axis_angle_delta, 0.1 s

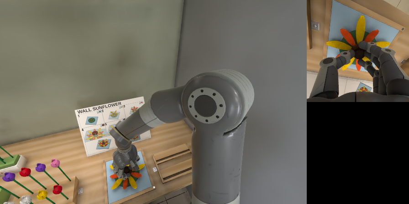R 373 241 63, -3 5 -100, -50 87 6, 27, tips 0 -21 175, 30 10 174, 0 29 179, -30 11 174. Base. Camera 26 146 752, 80 -10 -60, -13 -99 0

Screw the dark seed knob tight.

position: -0.3 0.1 0.0; rotation: -0.01 0.00 -1.00 24.6; gripper: 1.2; thumb: 0.0 1.8 -0.7; index: 0.0 -0.1 -0.1; middle: 0.0 -2.4 -0.7; ring: 0.0 -0.1 0.0
base: 0.0 0.0 0.0
